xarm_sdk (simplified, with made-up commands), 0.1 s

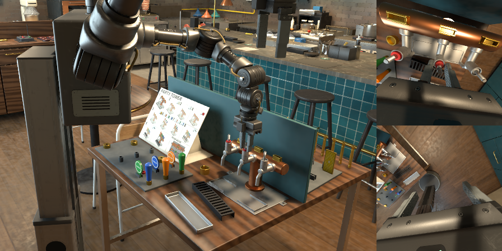R 436 -340 690, 0 0 -100, 0 -100 0, 110. L 575 183 211, 1 0 -100, 47 -88 0, 28. Base. Camera 140 -1113 817, 14 92 -36, 99 -15 2
right.set_servo_cartesian([435.6, -340.1, 690.4, -180.0, 0.0, 0.0])
right.set_gripper_position(850)
left.set_servo_cartesian([575.4, 182.8, 210.7, -180.0, -0.3, 28.2])
left.set_gripper_position(218)
base.move(0.0, 0.0, 0.0)

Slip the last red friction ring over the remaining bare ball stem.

right.set_servo_cartesian([435.7, -340.0, 690.4, -180.0, 0.0, 0.0])
left.set_servo_cartesian([575.1, 182.9, 226.3, -180.0, -0.3, 28.2])
left.set_gripper_position(265)
base.move(-0.1, 0.0, 0.0)
